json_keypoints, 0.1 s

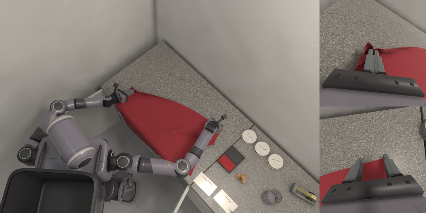R 371 -777 922, 47 -34 -81, -61 -79 -2, 56. L 568 -208 911, 61 -62 -50, -59 -77 23, 2. Camera -214 -472 2509, 39 4 -92, 6 -100 -1
{"right": {"points": [314.4, -736.1, 1019.8, 394.2, -746.3, 922.9, 347.6, -806.8, 921.0]}, "left": {"points": [495.4, -133.7, 970.9, 561.7, -216.7, 913.9, 575.0, -199.4, 908.6]}}

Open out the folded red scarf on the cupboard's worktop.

{"right": {"points": [312.7, -728.4, 990.4, 397.5, -746.7, 899.1, 350.4, -806.8, 899.4]}, "left": {"points": [495.4, -133.9, 970.9, 561.7, -216.9, 914.0, 575.1, -199.5, 908.7]}}
